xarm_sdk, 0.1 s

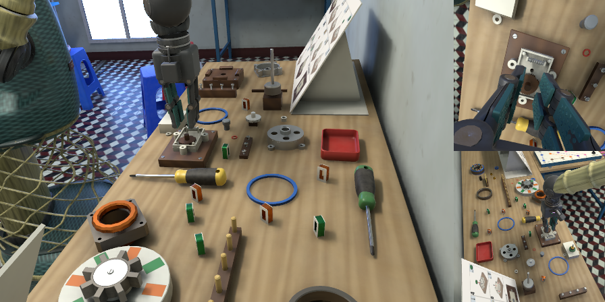R 563 -602 87, 0 0 -100, 94 -35 0, 22. Camera 563 -1341 423, 10 86 -51, 98 -16 -8
arm.set_servo_cartesian([562.8, -601.7, 86.9, 179.8, 0.1, 69.6])
arm.set_gripper_position(170)

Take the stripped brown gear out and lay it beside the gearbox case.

arm.set_servo_cartesian([562.9, -602.1, 64.4, 179.8, 0.2, 69.6])
arm.set_gripper_position(174)
